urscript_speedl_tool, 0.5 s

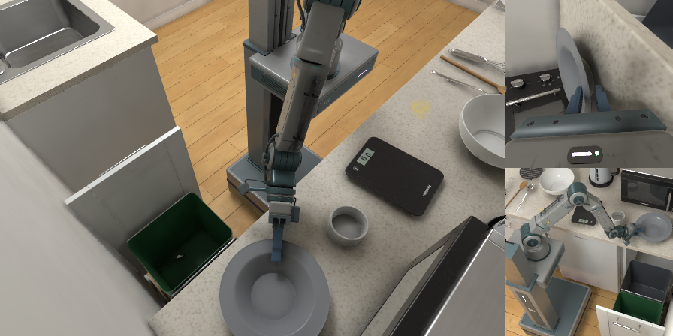R 44 700 234, -9 48 -87, 4 88 48, 23. Camera 1642, -1 83 56, 100 1 0

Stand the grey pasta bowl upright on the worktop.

speedl(in_tool([0.002, -0.019, -0.193, -0.23, -0.01, -0.01]), a=5)
rq_move(57)
